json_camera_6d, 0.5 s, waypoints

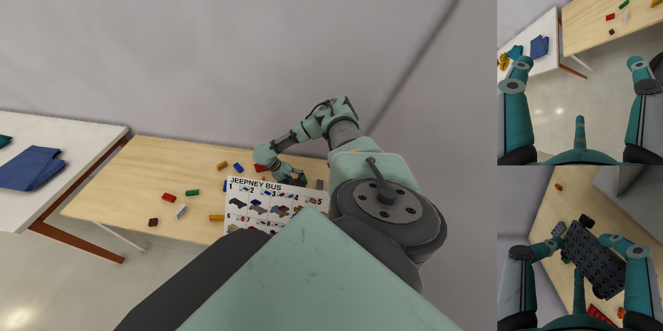R 213 79 793, 66 52 54, -75 41 53, 64, tips 0 -38 147, 37 19 147, -37 19 147. L -563 277 114, -17 -12 98, 99 -1 17, 142, tips 0 82 147, 71 -41 147, -71 -41 147. Base. Head -41 49. Camera 764, 0 -65 -76
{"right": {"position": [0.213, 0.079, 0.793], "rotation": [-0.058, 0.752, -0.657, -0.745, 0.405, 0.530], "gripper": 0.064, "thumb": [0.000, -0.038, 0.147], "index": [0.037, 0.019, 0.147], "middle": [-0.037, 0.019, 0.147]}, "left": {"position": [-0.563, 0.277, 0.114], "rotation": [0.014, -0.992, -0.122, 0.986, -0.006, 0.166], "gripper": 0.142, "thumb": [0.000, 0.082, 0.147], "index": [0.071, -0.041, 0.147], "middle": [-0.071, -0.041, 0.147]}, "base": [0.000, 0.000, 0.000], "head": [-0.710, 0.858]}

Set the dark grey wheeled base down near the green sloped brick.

{"right": {"position": [0.215, 0.067, 0.796], "rotation": [-0.059, 0.752, -0.657, -0.744, 0.406, 0.531], "gripper": 0.049, "thumb": [0.000, -0.038, 0.147], "index": [0.011, 0.015, 0.140], "middle": [-0.013, 0.015, 0.141]}, "left": {"position": [-0.563, 0.277, 0.114], "rotation": [0.015, -0.992, -0.122, 0.986, -0.006, 0.166], "gripper": 0.142, "thumb": [0.000, 0.082, 0.147], "index": [0.071, -0.041, 0.147], "middle": [-0.071, -0.041, 0.147]}, "base": [0.000, 0.000, 0.001], "head": [-0.709, 0.858]}
